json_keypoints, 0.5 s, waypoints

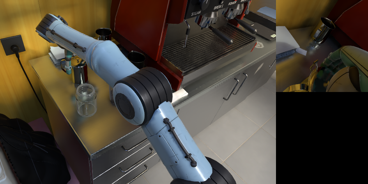R 836 -635 82, 0 0 -100, -41 -91 0, 99, tips 18 -4 148, 25 112 149, 4 112 149, -15 113 145, -33 114 127. Camera 546 102 688, 1 -72 -70, -99 -12 12
{"arm": {"points": [836.2, -634.7, 202.2, 860.3, -580.5, 82.1, 811.6, -689.0, 82.3], "thumb": [18.1, -4.4, 148.1], "index": [24.9, 112.4, 149.3], "middle": [4.5, 112.1, 149.0], "ring": [-14.7, 113.2, 144.5], "little": [-33.3, 113.8, 127.1]}}

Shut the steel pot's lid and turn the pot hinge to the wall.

{"arm": {"points": [832.8, -631.4, 270.5, 856.2, -578.6, 150.4, 808.8, -684.3, 150.6], "thumb": [18.1, -1.4, 148.1], "index": [24.9, 113.1, 149.3], "middle": [4.5, 112.4, 149.0], "ring": [-14.6, 112.8, 144.5], "little": [-33.3, 114.0, 127.2]}}
